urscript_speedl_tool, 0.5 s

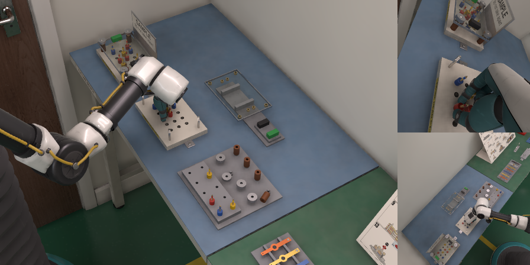R -105 1110 1087, 0 100 0, -18 0 98, 2, tips 15 34 124, 16 58 125, 7 44 66, -10 42 59, -22 40 54. Base. Camera 1145, 0 74 68, 100 1 0

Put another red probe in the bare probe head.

speedl(in_tool([0.000, 0.000, 0.002, 0.00, 0.00, 0.00]), a=5)
rq_move(255)
set_thumb([0.000, -0.009, 0.003])
set_index([-0.001, 0.010, 0.004])
set_middle([0.000, 0.000, 0.000])
set_ring([0.000, 0.000, 0.000])
set_little([0.000, 0.000, 0.000])
set_base([0.000, 0.000, 0.000])
